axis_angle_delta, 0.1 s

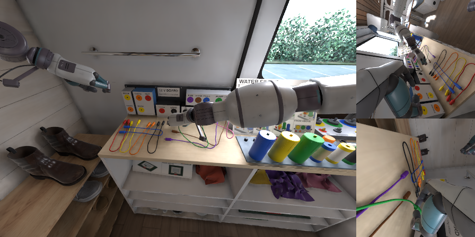R 807 -6 36, 73 -7 -68, 9 100 -1, 0, tips 24 43 133, 27 73 135, 8 56 79. L 756 335 254, 65 -6 -76, 9 100 0, 14, tips 24 -34 133, 26 -83 135, 8 -54 93. Base. Head 0 35. Camera 262 0 456, 81 0 -58, 0 -100 0

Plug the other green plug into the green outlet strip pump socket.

right position: 0.1 0.0 1.8; rotation: -0.23 0.81 -0.55 0.1; gripper: 0.1; thumb: 0.2 0.7 -0.3; index: 0.1 -0.7 -0.3
left position: 0.0 0.0 0.0; gripper: 1.4; thumb: 0.0 0.0 0.0; index: 0.0 0.0 0.0; middle: 0.0 0.0 0.0
base: 0.0 0.0 0.0
